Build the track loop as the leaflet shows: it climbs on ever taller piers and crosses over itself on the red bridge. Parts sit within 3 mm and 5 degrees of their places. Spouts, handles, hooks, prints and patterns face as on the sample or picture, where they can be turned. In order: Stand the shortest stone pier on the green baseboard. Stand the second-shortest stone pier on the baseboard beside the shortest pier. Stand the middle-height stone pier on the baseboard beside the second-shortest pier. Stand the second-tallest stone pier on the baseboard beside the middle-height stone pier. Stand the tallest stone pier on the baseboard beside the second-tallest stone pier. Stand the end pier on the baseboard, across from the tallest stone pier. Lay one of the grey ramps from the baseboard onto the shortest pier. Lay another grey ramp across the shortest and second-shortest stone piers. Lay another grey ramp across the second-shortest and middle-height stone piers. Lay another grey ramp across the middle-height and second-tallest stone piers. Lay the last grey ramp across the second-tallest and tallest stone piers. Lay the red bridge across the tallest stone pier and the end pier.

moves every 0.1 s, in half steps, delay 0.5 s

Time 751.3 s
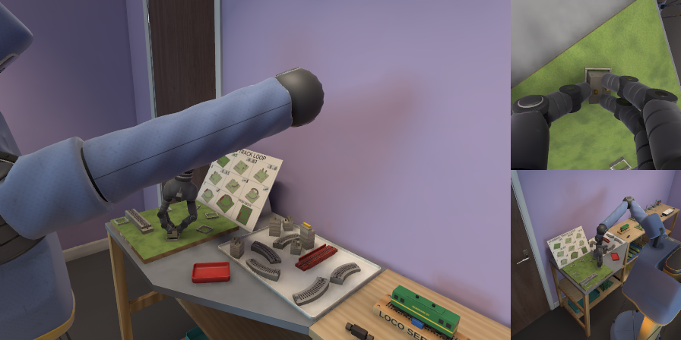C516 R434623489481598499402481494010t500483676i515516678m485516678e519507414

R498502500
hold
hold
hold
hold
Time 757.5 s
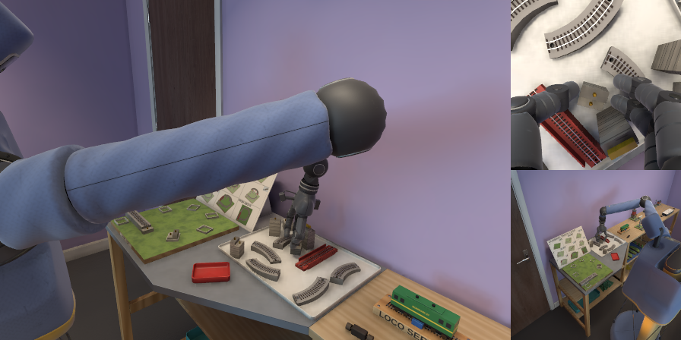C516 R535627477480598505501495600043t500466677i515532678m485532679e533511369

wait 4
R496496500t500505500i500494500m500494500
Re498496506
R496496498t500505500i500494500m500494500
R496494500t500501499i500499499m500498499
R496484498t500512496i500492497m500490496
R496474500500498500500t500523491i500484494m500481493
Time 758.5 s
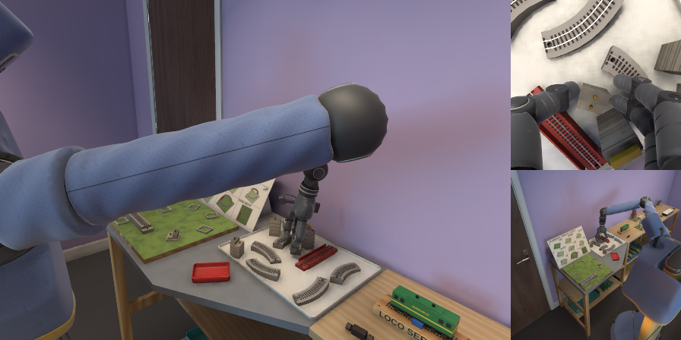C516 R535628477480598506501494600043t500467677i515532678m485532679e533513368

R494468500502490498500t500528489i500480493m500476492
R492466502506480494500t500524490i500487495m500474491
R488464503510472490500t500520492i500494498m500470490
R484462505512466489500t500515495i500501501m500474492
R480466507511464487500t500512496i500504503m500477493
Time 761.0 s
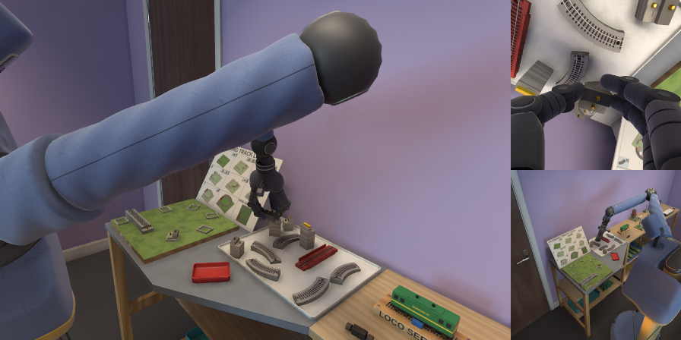C516 R514607485511596526405502532025t500474676i515515675m485529679e525491362

R474494509497466482500t500508498i500500501m500485496
R474494509497466482500t500509497i500499500e493486514
R474494509495466482500
R472494509495466482500t500508497m500487496
R474496509493466484500
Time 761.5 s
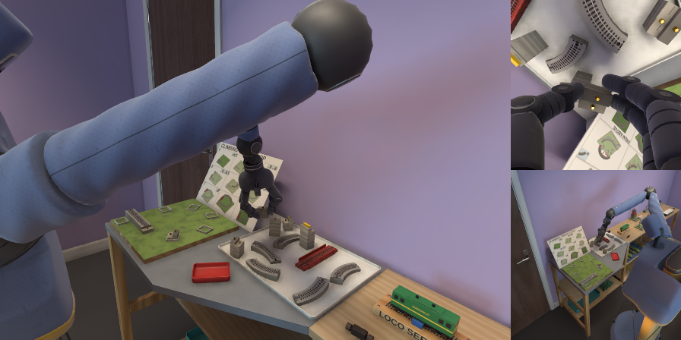C516 R508606487518594530402519501027t500474676i515517676m485529679e523486365

R474496509493464484500t500507498i500501500
R474496509493464484500t500508498m500485496e487486521
R474496509491466482500t500509498i500499500e487484523
R474494509491466484500t500510497m500485495e489488523
R474496511491466484500
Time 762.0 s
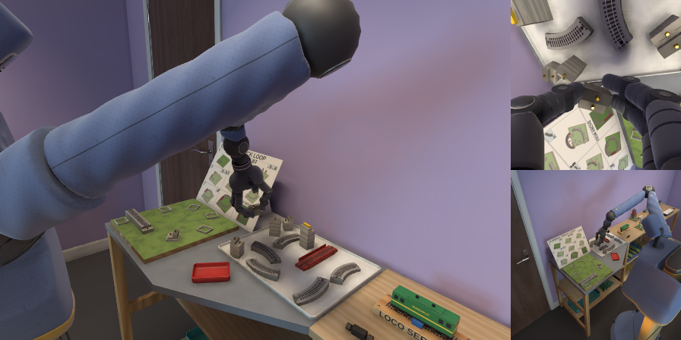C516 R502605490523591533411534470027t500474676i515517676m485529679e520482371

R476496509491466484500t500509497m500486496
R474498509489466486500t500508497i500501500m500487496
R474498509489464486500t500507498
R472498511487464487500i500502500e487490525
R474498509487464487500t500509498i500501500m500486496e485488525
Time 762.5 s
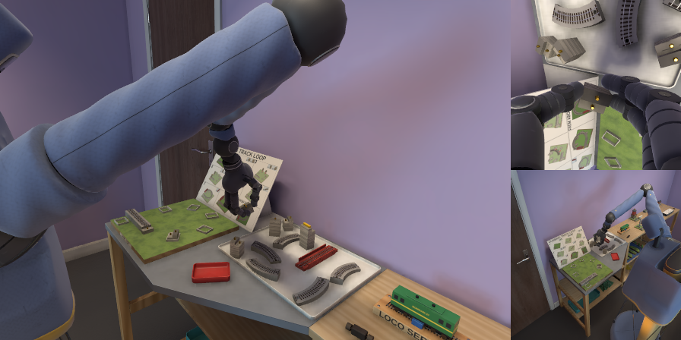C516 R496604492526590535431542441026t500473677i515516676m485528679e517478377

R472498511487464489500t500510497i500499500m500485496e487488523
R474498509489466488500t500511497i500498500
R474498511487466489500
R474498511488464491500t500510497m500486496
R472498511488464491500t500508498i500501500m500486496
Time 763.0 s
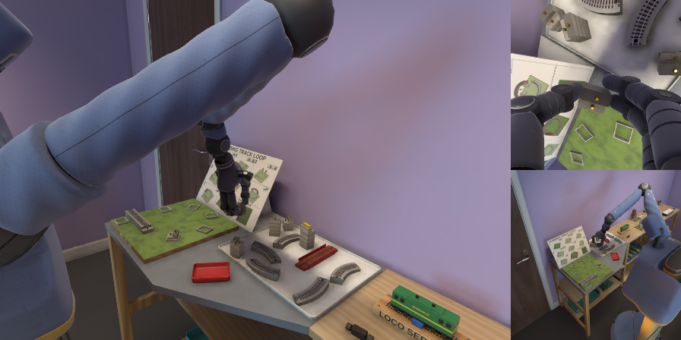C516 R490605495526590534460542419027t500473677i515517676m485528679e513474383

R472500509488464491500t500507498i500502500m500487496
R472502511488464493500t500506498m500488496e485492525
R474502511488464493500i500502501m500488497e487494523
R474500511488464493500m500487496
R472502511488464493500t500509497i500499500m500486496
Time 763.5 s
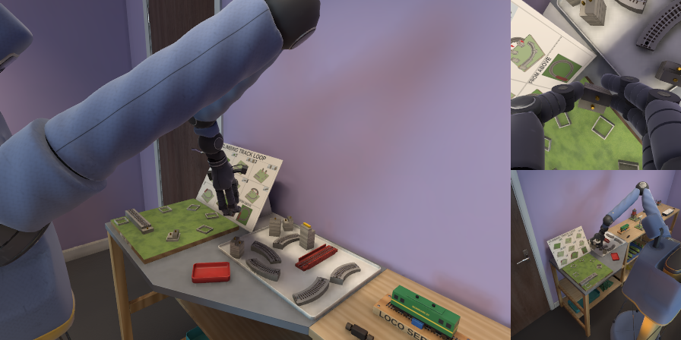C516 R484605497525591532493535407026t500474677i515516676m485529679e509471390

R472502511488464495500
R470504511486464495500
R472504511488464495500e485496527
R470506511488464495500
R473506513488464497500
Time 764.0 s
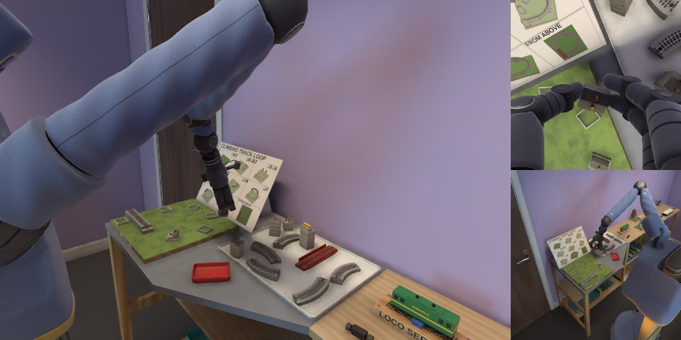C516 R477606500522593529526523406028t500473677i515518677m485528679e505468396

R473508513488464497500
R473510513490462496500
R468512511490462496500
R468514511490462496500e485502531
R470516511490462496500
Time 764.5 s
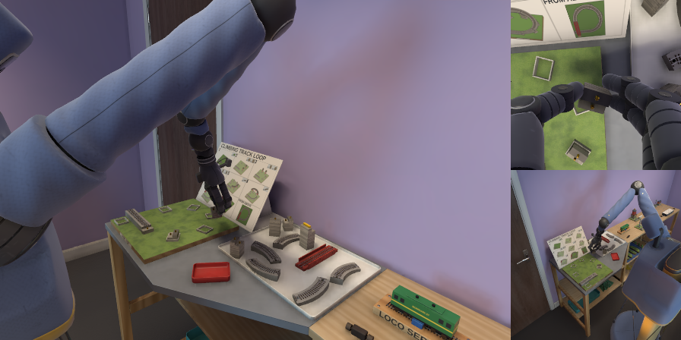C516 R470608503518595525557510418027t500473677i515517676m485528679e501466403

R472520511492464496500
R476524511492466496500
R484524507494472498500
R488522505496478498500
R492520500498486498500
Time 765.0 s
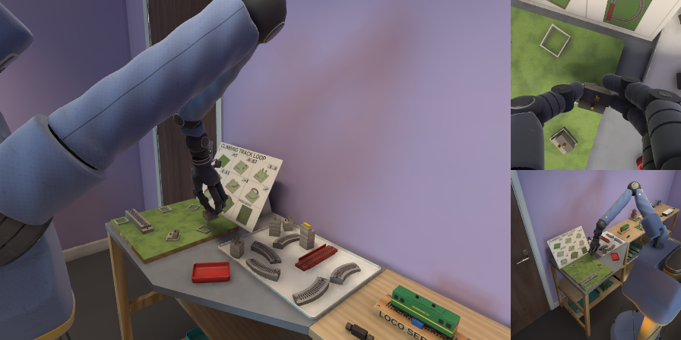C516 R463612506514597520581501442027t500473677i515517676m485528679e497467411

R496518500498492498500
hold
hold
hold
hold
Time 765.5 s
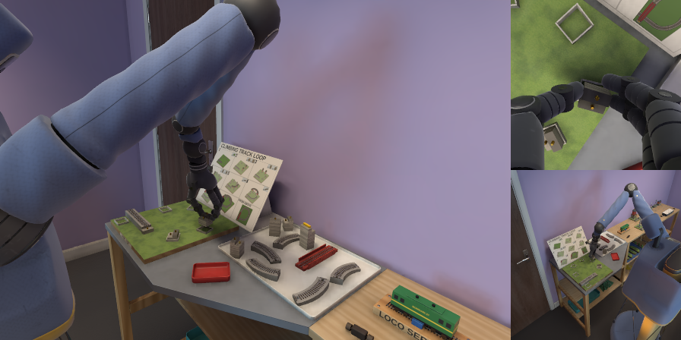C516 R459618508511598518594495465027t500473677i515517676m485528679e495469418

R496498500
R494502502496496500500
R492506502494492498500
R492508504494492498500
R494508502
R496508500498498500500
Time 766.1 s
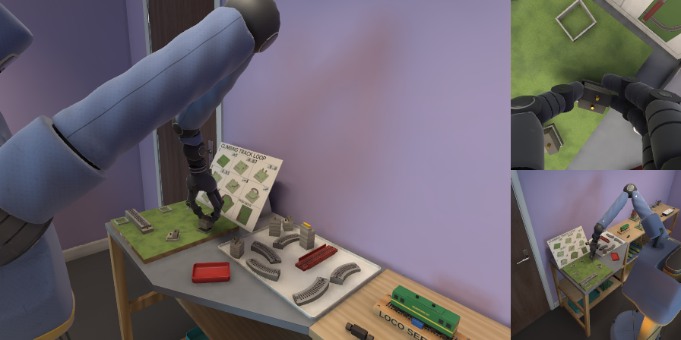C516 R459620508512598517594495467027t500473677i515517676m485528679e495470420

R498510498498500500500e498506510
R496510500
R496508500
R498506500
hold
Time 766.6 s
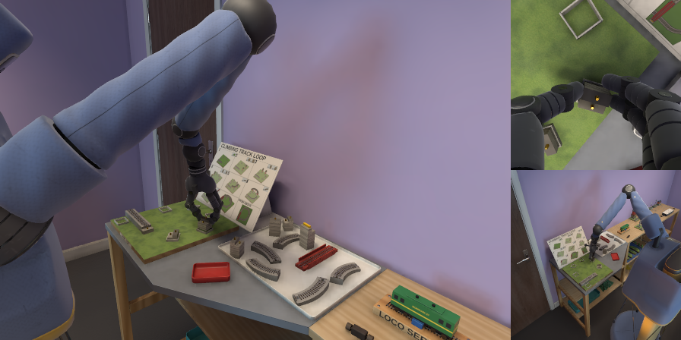C516 R458622508511598514596493472027t500473677i515517676m485528679e494471423

hold
R496498500
hold
hold
hold
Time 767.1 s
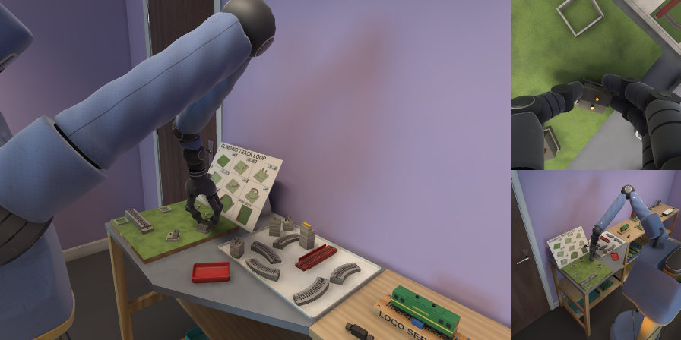C516 R458625508511598513596493472027t500473676i515517676m485528679e493472425

hold
R496500500
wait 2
Rt500507499m500488497
R498500500t500503499m500495499
Rt500499500i500501500m500501500
R498498500t500498500i500502500m500502500
R498488500t500497500i500504500m500503500
R494476498t500496500i500505500m500504500
R479466483502504498500t500493500i500513501m500505499
R462458464506510498500t500495500i500512501m500502499
R457448442510514498500i500509502e496460452
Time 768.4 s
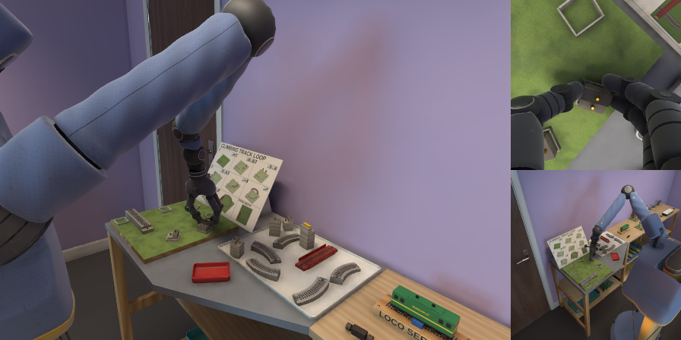C516 R458625508511598513596493472029t500472677i515517676m485530679e493472425

R465442426512518497500i500505501e499454434
R490442414514522497500e510454411
R518444413518524499500e523464389
R550452422520526499500e538480374
R571462433518526499500e546498370
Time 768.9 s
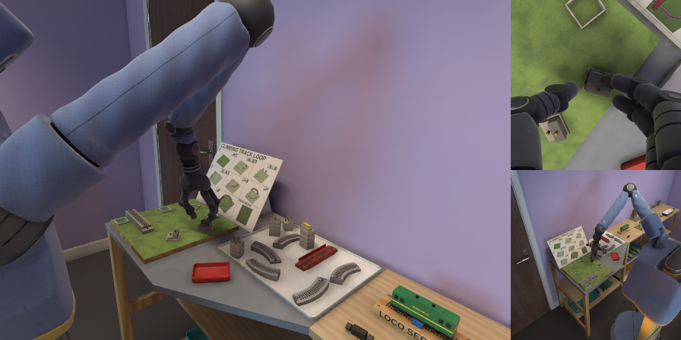C516 R453617503513598516594493467045t500465677i515530677m485535678e492468421

R588472446518526501500e550516372
R596480457516528501500e550526376
R603486471516530503500e549536386
R601492483514528505500e547548400
R604494495510528508500e566582411
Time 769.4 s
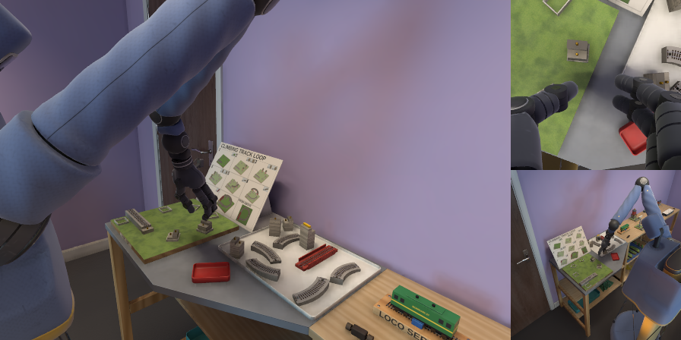C516 R458604482519594529585499448047t500465677i515533678m485534678e496457396

R606500503506530508500e579612424
R609506515504530510500e560596451
R605508527500530510500
R598508539496530510500
R591514552495530512500e514524541
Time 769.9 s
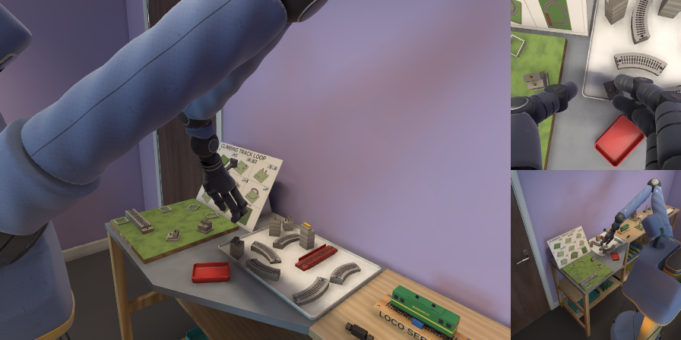C516 R485600474523590537569512429047t500465677i515533678m485534678e509464365

R585518564495528512500e509520566
R580522574493528512500
R568522583490526510500
R556524591490524508500
R540524592492522506500e491524619
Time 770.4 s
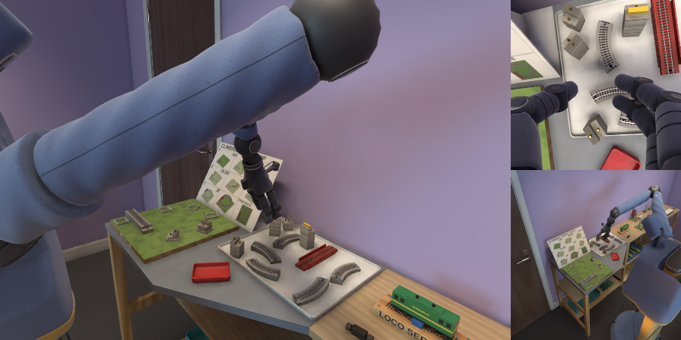C516 R513603480522593531546518413047t500465677i515534678m485534678e522483357

R526524589494520504500
R514518575496514502500
R507514560498510502500
R504512536500506500500
R499512518
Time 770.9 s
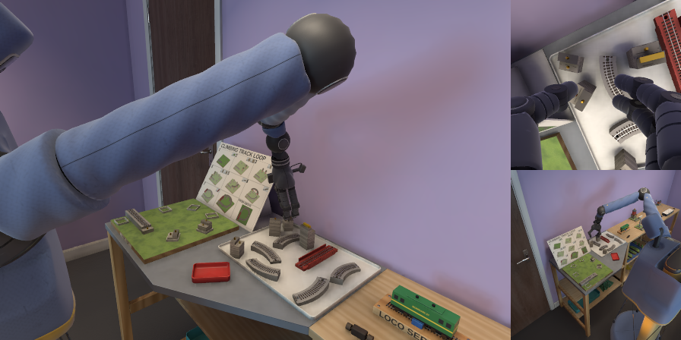C516 R532609501517597518522515404047t500465677i515534678m485534678e522488380

hold
R496500502
hold
hold
R496512500
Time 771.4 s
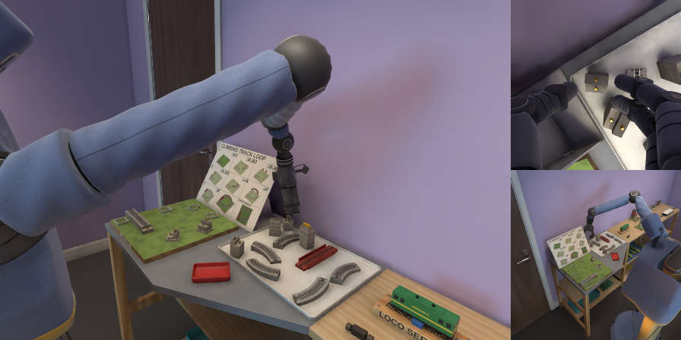C516 R536615516515598513511512401047t500465677i515534678m485534678e519493402

R496530500500502498500
R496544500
R496548500
R496542500
R496530500
R496514500e500510508
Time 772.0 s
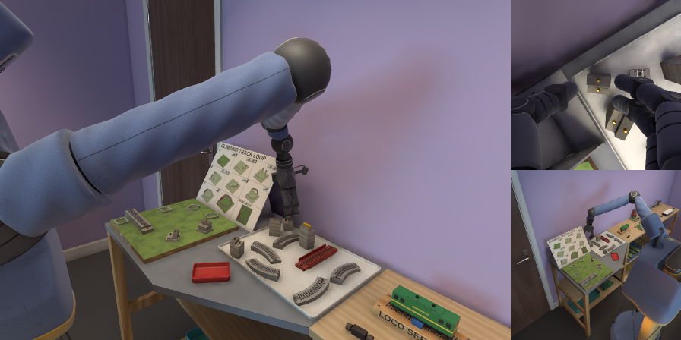C516 R535616517516598514512512401047t500465677i515534678m485534678e519494403

hold
R498498500
hold
R498498500
hold
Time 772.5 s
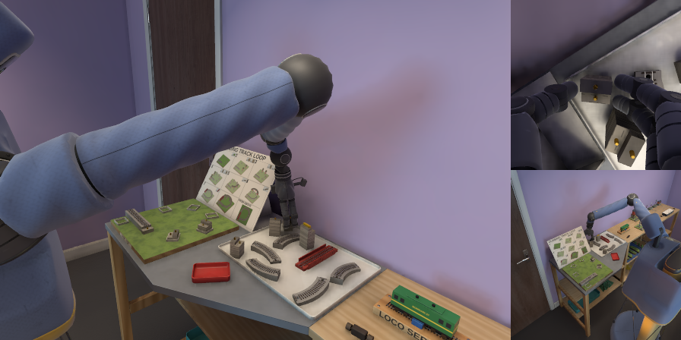C516 R535628517516598513511512401047t500465677i515534678m485534678e521501405

Rt500504500i500496500m500496500
R496496500t500505500i500495500m500495500
Rt500505500i500495500m500495500
Rt500505500i500495500m500495500
R496496500t500500499i500499500m500499500
R496486500t500512497i500491498m500492498
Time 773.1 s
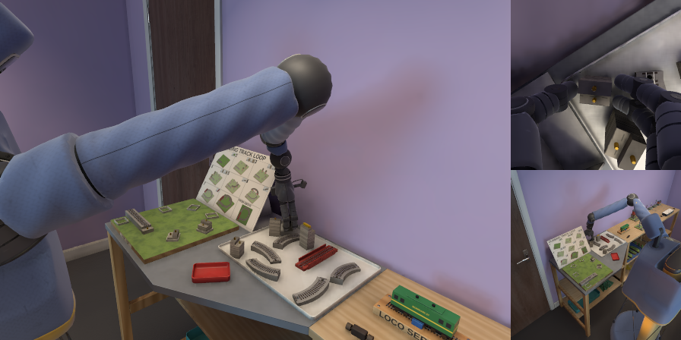C516 R535629517517598514511512401047t500465677i515534678m485534678e521501405

R496472500t500524491i500482494m500483494
R498450500t500533486i500475491m500475491
R498430500
R498410500i500474490m500474491
R496402492500498500500i500473490
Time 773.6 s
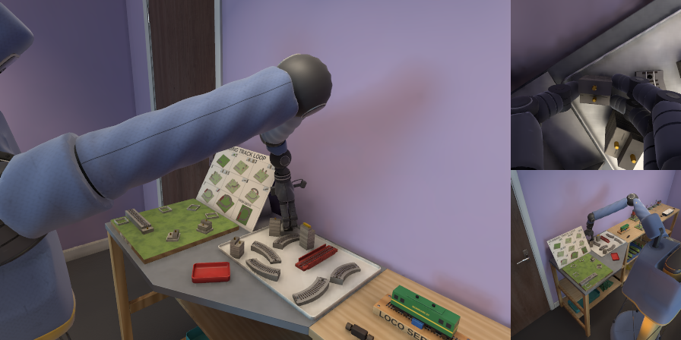C516 R535629517517598514511512401038t500469677i515529678m485530678e520501405

R488424459500490498500e495454446
R478456419502478494500
R467474399506470490500
R455478400505468488500
R440480415505466488500e505482398
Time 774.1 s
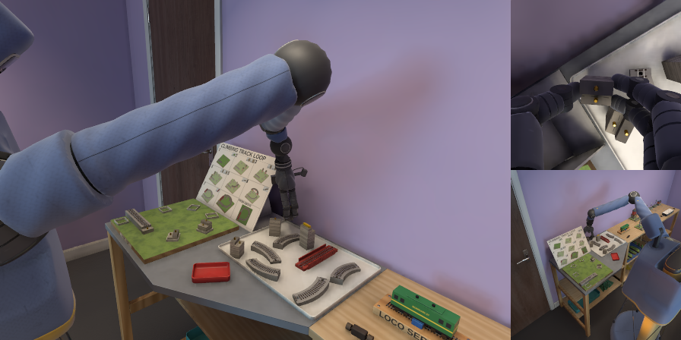C516 R535615517517598514511512401034t500472675i515528678m485529678e519494402

R431482429505464486500e500482412
R423484445505466486500e497486430
R418486458503466486500
R415490470501466486500
R411490482501464486500
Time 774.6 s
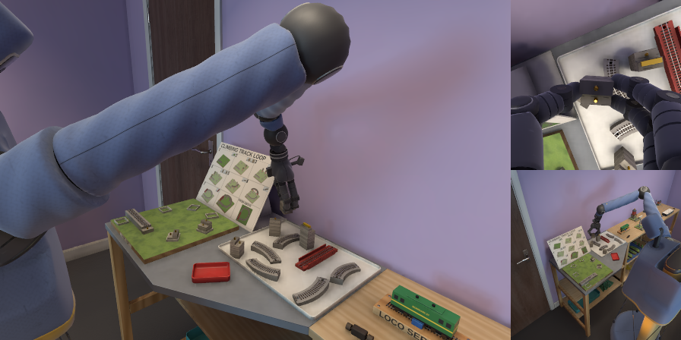C516 R529602498520596521531514406034t500472675i515528678m485529678e520484378

R410494494499464486500e490482506
R410494504497464486500e487478525
R410496512495464488500e486480537
R413498520494464490500e486484545
R417502526492464492500e486488553
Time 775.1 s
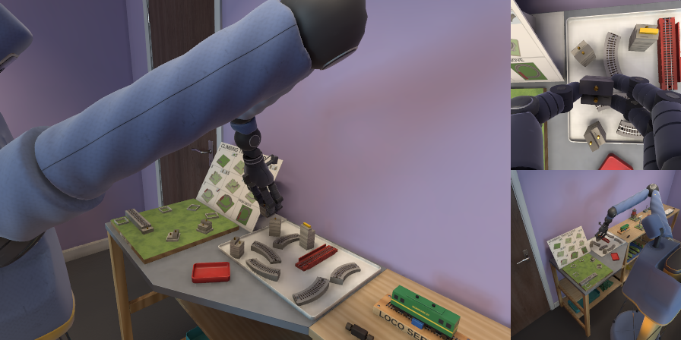C516 R510599484525591532560512421034t500472675i515528678m485529678e519479362

R419504532490464496500e487492555
R422504538488464499500
R428506541486464499500
R430508547486464501500
R436510551486464505500e487508565
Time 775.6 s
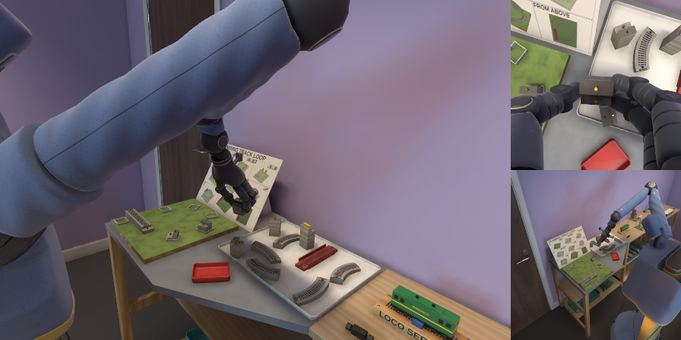C516 R487598485524589538583501445034t500472675i515528678m485529678e514472370

R441512557486464507500e489512565
R447516561486466509500e491520568
R453522566486466511500e493530572
R463526574486466511500
R478530579488466511500
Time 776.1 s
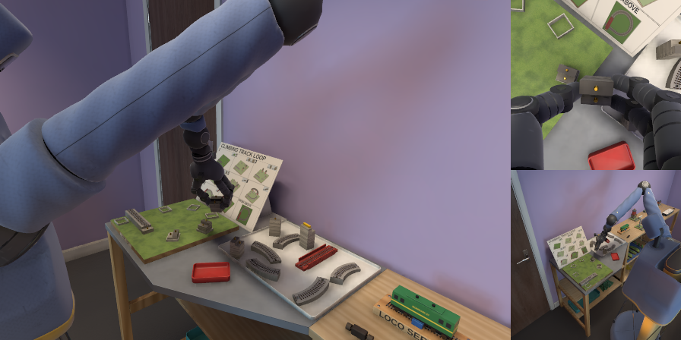C516 R469600493516592535596494472034t500472675i515528678m485529678e509470388

R492536582491466512500
R512540580491468512500t500530488
R528542575492470510500
R535536560496476508500
R534528542500484504500
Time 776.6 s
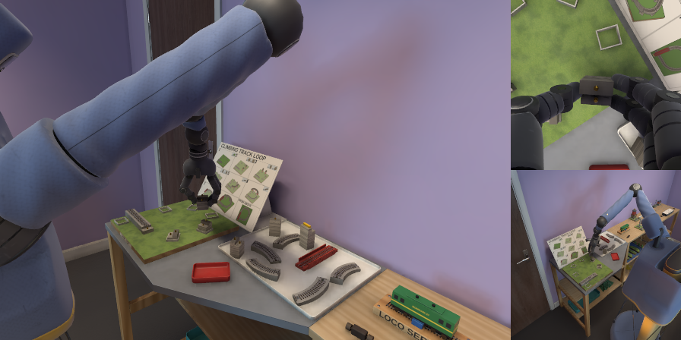C516 R454606511498597523600500507034t500472675i515528678m485529678e505474408

R523520523502492502500
R508516510502496500500e500512510
hold
R498500502
hold
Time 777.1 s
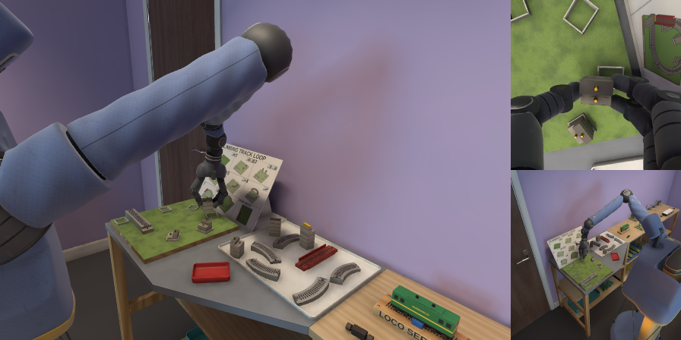C516 R457617531484598512593512534034t500472676i515528678m485529678e503486425

hold
hold
R494500498502502496500
R492504496502504492500
R492508496502504492500
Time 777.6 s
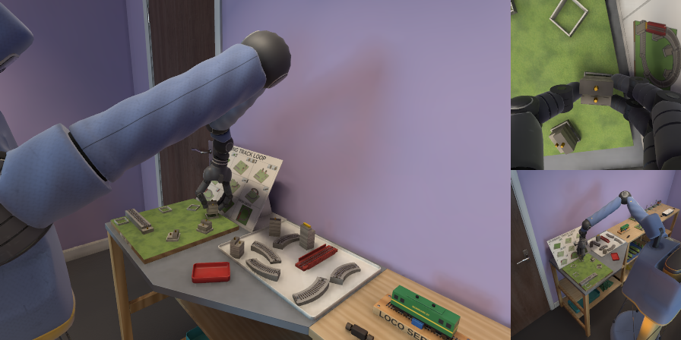C516 R460621534482598512591512539034t500472676i515528678m485529678e503488428

R494510498
R496510500
R498510500
R498508500
R496506500
R496504500
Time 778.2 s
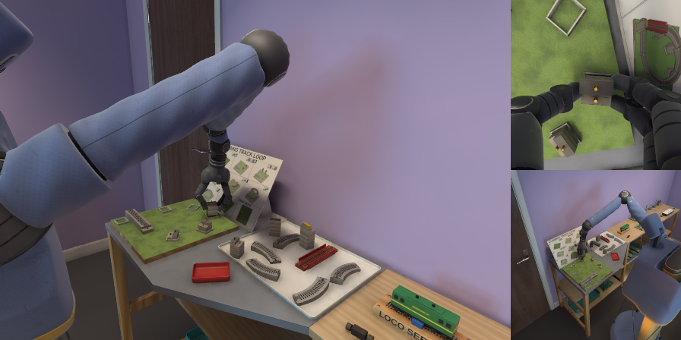C516 R460622534486598513593508537034t500472676i515528678m485529678e502487428

hold
hold
hold
R498500500t500515495i500486496m500486496
Rt500501500i500499500m500499500
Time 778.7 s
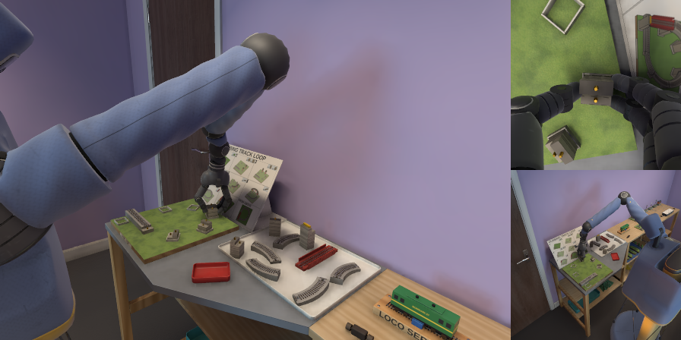C516 R460625534487598514593508536034t500472676i515528678m485529678e502489429

Rt500499500i500501500m500501500
R498498500t500498500i500503500m500503500
R498490500t500498500i500503500m500503500
R498476500500502498500
R498456494502504496500m500501500
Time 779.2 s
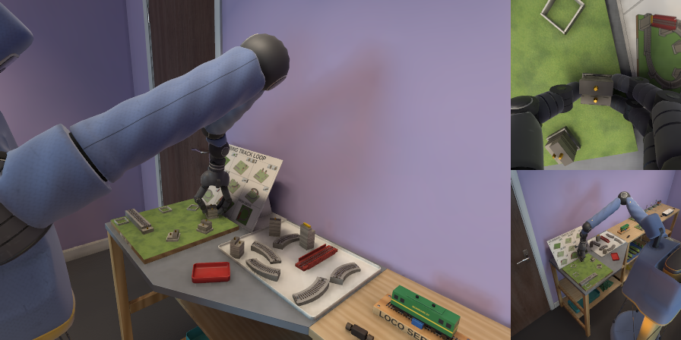C516 R460625534487598514593508536035t500472676i515528678m485529678e502489429

R501442484506510492500
R508438466509516488500i500501500
R518438447513522483500t500498500
R523448435515524481500
R525458429517524481500e507456428
R525470427517526483500t500499500e507464430
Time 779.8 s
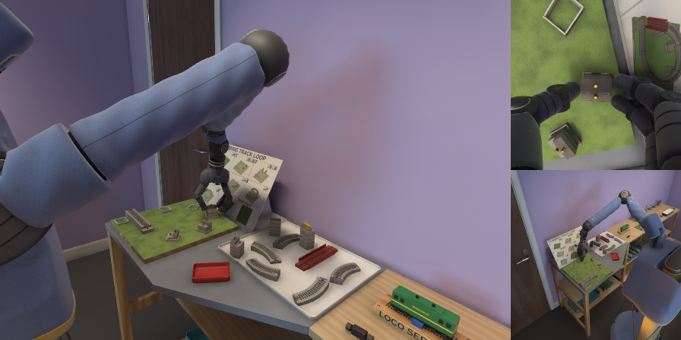C516 R460621533488598514593506535042t500468676i515532678m485533678e501486428

R526476423519528485500e511474429
R532484416518530489500e520486421
R536486410516530495500e526494413
R538490404514530501500e533504400
R538494404510528508500e537514390
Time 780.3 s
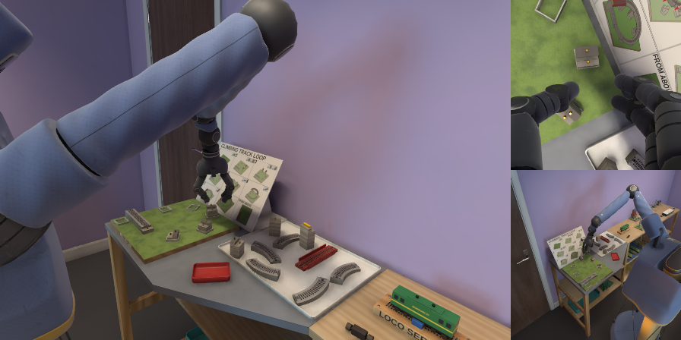C516 R466607520506596528598489517044t500466676i515533678m485533678e503474410

R538502406507526514500e541526382
R538506408505524518500e538536376
R534512416503522516500
R529522427501518514500e541562398
R522528447500514510500e545578424
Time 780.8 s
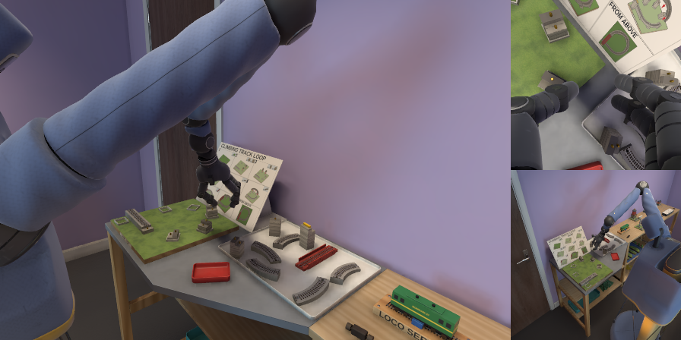C516 R476603498521590539598483488044t500466676i515533678m485533678e509469388

R514532463500510506500e536568448
R507528482e521540477
R498518494500502500500e510522494
R496506500e504510498
hold
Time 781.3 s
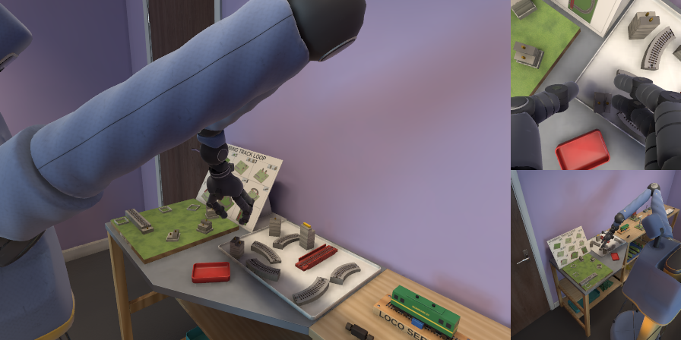C516 R486606475517590540594497467044t500466676i515533678m485533678e519478358

R498498500
hold
R498500500
R498516500
R498536500
